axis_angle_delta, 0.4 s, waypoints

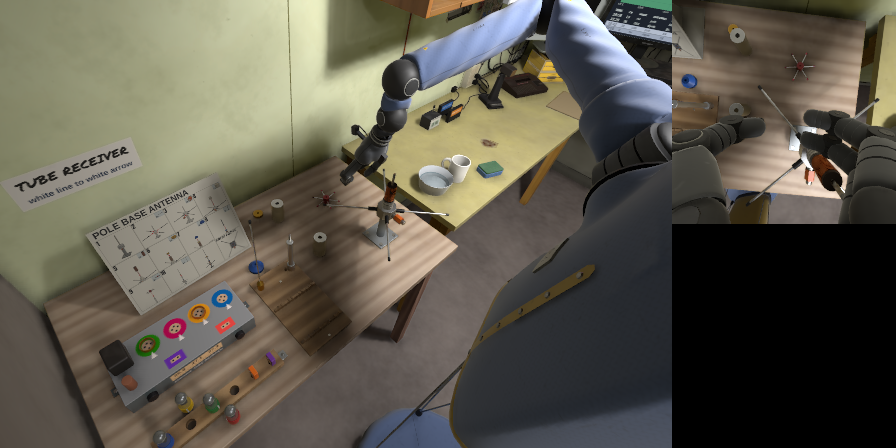R 663 -368 1097, 32 -6 -94, -18 -98 0, 43, tips 0 -33 158, 15 32 160, -15 31 160. Base. Camera 251 412 1837, 35 -57 -74, -82 -57 6

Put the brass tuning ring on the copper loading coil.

position: 0.5 0.6 -0.1; rotation: -0.78 0.61 0.10 0.4; gripper: 4.3; thumb: 0.0 0.0 0.0; index: 0.0 0.1 0.0; middle: 0.0 0.1 0.0
base: 0.0 0.0 0.1
